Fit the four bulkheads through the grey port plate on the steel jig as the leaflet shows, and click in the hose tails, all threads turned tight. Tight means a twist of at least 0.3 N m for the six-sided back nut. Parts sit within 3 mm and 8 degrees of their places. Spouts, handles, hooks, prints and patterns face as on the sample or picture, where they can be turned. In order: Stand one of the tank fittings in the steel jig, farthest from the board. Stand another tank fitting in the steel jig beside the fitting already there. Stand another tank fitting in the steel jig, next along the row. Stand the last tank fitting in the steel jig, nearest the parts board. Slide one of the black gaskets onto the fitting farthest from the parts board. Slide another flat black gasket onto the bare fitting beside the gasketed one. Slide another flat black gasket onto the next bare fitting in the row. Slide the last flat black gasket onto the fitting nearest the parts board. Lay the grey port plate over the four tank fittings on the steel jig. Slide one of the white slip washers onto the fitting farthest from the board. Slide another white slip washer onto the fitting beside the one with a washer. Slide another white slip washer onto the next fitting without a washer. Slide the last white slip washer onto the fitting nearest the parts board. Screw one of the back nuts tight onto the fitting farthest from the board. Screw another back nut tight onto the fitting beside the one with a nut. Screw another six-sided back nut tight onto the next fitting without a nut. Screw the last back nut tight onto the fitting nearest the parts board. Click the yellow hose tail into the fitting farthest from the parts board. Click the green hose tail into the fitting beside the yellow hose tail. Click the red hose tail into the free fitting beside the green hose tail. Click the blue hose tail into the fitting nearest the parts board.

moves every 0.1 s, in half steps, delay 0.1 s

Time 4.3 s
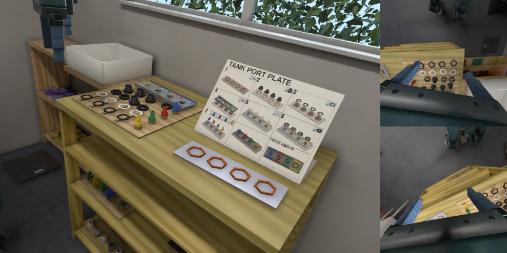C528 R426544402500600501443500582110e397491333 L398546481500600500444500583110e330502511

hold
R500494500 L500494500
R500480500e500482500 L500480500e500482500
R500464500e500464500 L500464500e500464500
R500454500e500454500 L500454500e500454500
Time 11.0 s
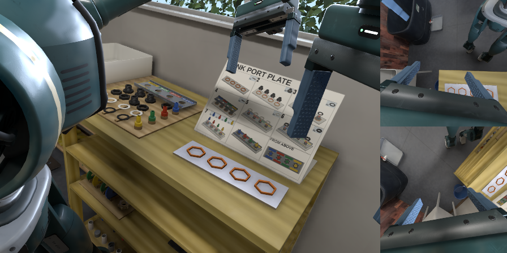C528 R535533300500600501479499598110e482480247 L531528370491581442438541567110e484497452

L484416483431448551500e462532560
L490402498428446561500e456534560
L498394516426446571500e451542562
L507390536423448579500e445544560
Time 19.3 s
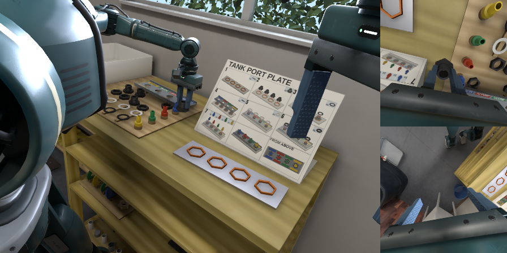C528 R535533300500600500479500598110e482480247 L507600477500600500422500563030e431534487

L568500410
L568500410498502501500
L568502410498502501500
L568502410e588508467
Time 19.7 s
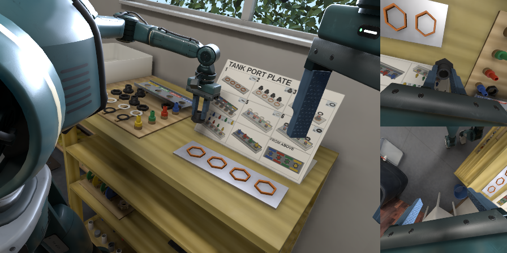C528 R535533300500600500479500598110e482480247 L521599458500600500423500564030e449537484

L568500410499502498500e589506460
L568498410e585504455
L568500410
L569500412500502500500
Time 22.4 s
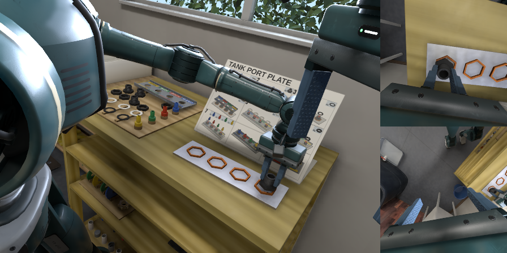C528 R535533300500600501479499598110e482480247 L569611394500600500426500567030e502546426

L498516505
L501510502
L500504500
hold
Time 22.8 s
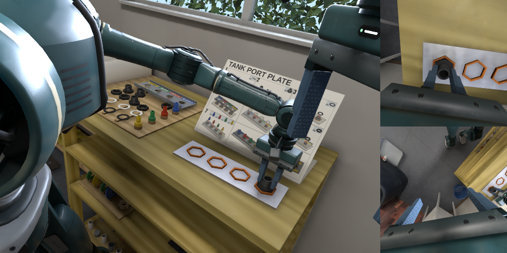C528 R535533300500600501479499598110e482480247 L569614395500600500426500567030e501548427

hold
L500500500500500500512
L500496500
L500472500
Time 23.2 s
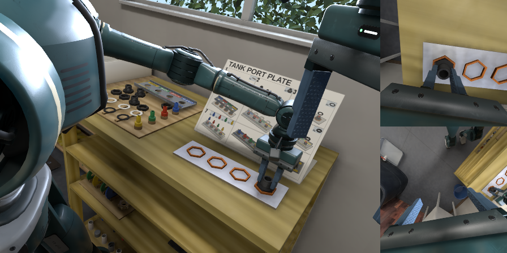C528 R535533300500600501479499598110e482480247 L569614395500600500426500567035e501548427

L497448503e502470521
L476444525500498500500e490468559
L452458551500498500503e471476595
L435476571500498500500
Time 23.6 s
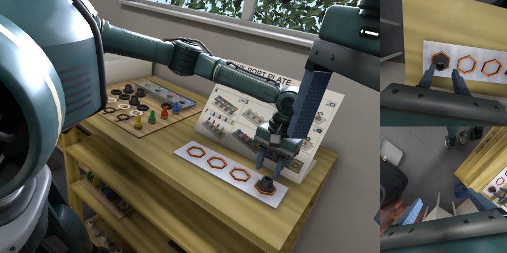C528 R535533300500600501479499598110e482480247 L565605398500600500426500567045e501543433

L426492577
L423500579500498500500
L422502581
L422500581
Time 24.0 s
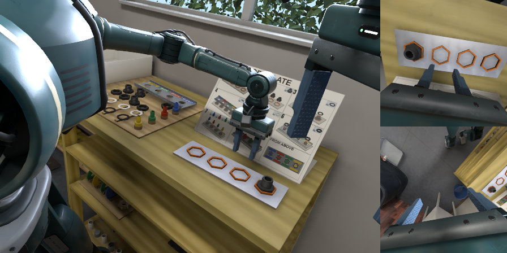C528 R535533300500600501479499598110e482480247 L550603415501600500425500566045e490542455

L422500581499498503500
L422500581e421490569
L422500581501498502500e413482566
L422500581500498500500
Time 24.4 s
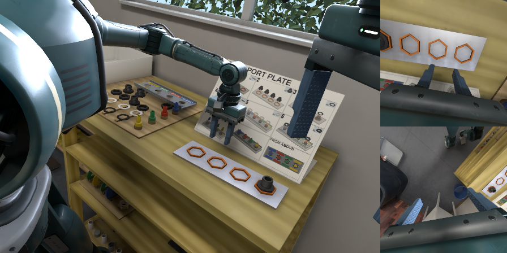C528 R535533300500600501479499598110e482480247 L534603432500600500424500565045e473541472

L423500581
L423500581501498502500
L423500581
L422500581501498502500
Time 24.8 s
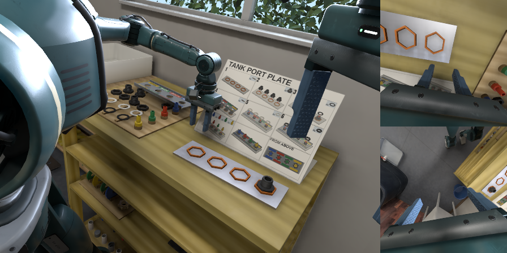C528 R535533300500600501479499598110e482480247 L518603449500600500423500564045e454538482

L422500581500498500500
L422500581500498500500
L423500581
L423500581501498502500
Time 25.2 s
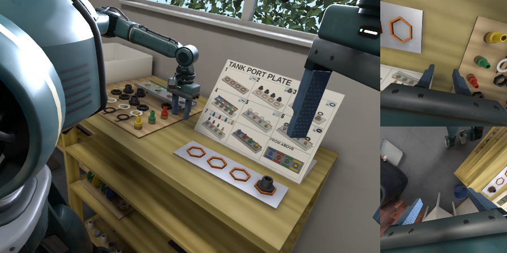C528 R535533300500600501479499598110e482480247 L501603466500600500423501563045e432535487

L423498581
L422498581
L422500581502498499500
L422500581
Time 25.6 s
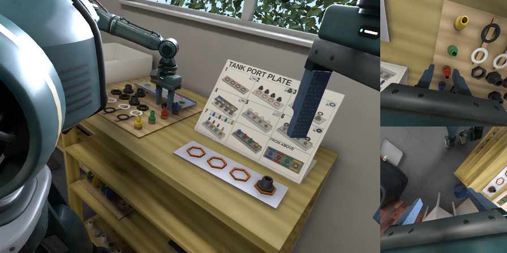C528 R535533300500600501479499598110e482480247 L485603483500600500422500562045e414531486

L421500579501498502500e434486483
L421498579
L423500581500498500500
L422502581
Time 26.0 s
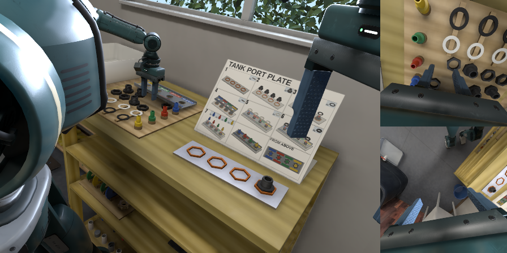C528 R535533300500600501479499598110e482480247 L469603499500600500421500561045e400527482

L424504576501498502500
L442516557
L464526537501498502500
L484522520
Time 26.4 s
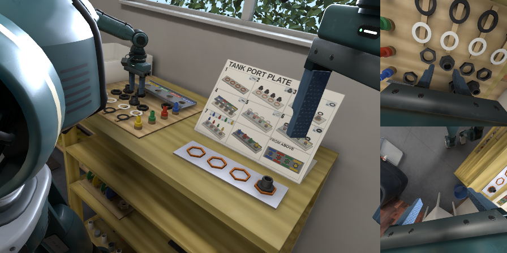C528 R535533300500600501479499598110e482480247 L456606513500600500420500560045e393525479

hold
hold
hold
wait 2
L501500497
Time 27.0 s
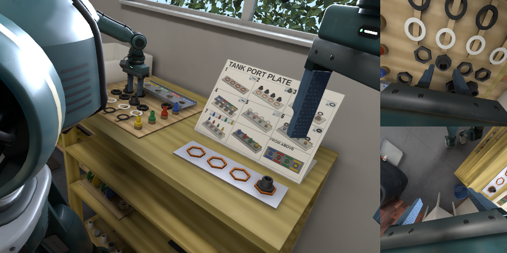C528 R535533300500600501479499598110e482480247 L454608515500600500420500560045e394525480

hold
hold
hold
L500520500
L499538498
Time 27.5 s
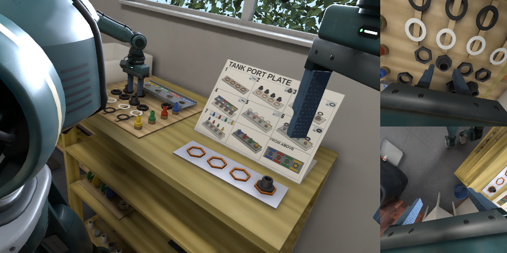C528 R535533300500600501479499598110e482480247 L455608515500600500420500560045e394525480

L499542498
L500532500
L500516500
hold
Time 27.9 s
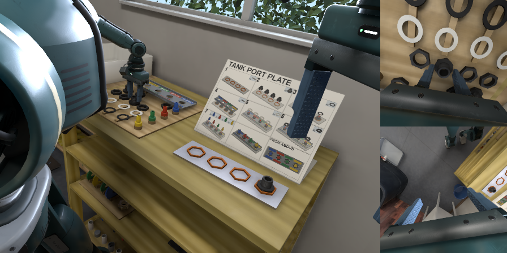C528 R535533300500600501479500598110e482480247 L455615514500600500420500560045e396525481

hold
L500500500502500499478
hold
L500500500500500500500
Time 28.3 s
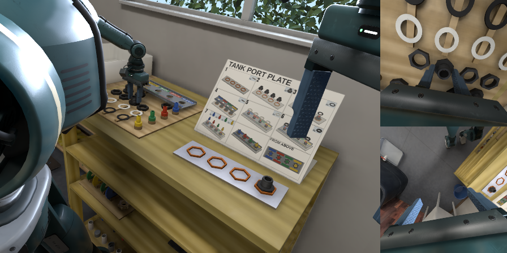C528 R535533300500600501479500598110e482480247 L455616514500600501420500560037e396525481

hold
hold
hold
L500500500500500500492
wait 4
L500482500
L502460499e481498491
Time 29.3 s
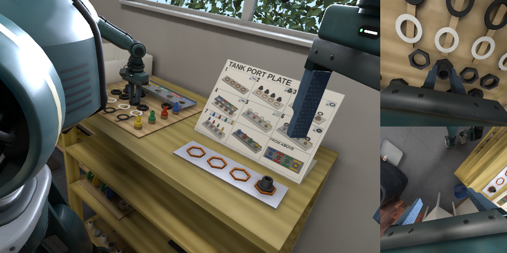C528 R535533300500600501479499598110e482480247 L455616514500600500420500560030e396525481

L506430493e476500489
L516416482500498500500
L540438457
L564474431498498501500
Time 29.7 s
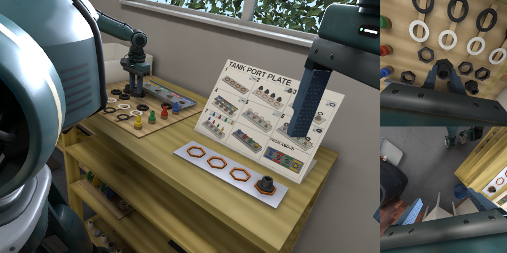C528 R535533300500600501479500598110e482480247 L456603513500600501420500560030e392525479

L578494419498498501500
L579500416
L577502415499498498500
L577502415499498498500
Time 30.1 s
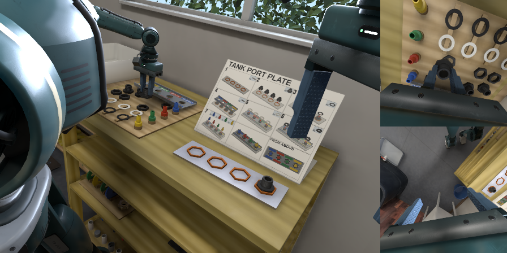C528 R535533300500600500479500598110e482480247 L470599497499600500419499558030e399526482

L579500416499498498500
L579500416
L578502417497498499500
L577502415
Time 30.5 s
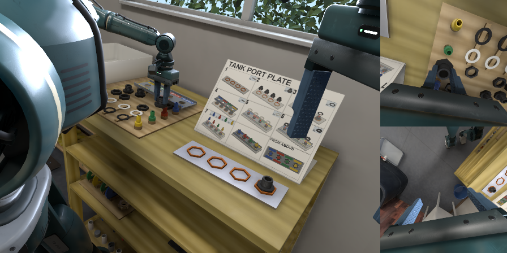C528 R535533300500600500479500598110e482480247 L486599480500600501418500557030e412530486

L577500415500498500500
L578500417500498500500e598520500
L579500416e599516493
L579500416499498498500e602514485
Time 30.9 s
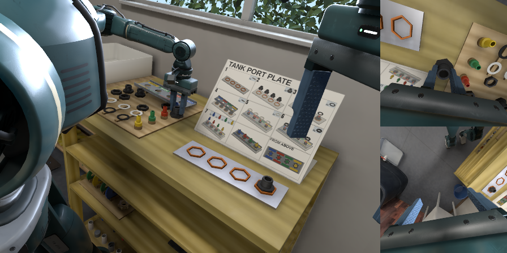C528 R535533300500600500479500598110e482480247 L502599462500600500417500556030e432535487

L577502415
L576500418500498500500
L577498415500496500500
L577500415
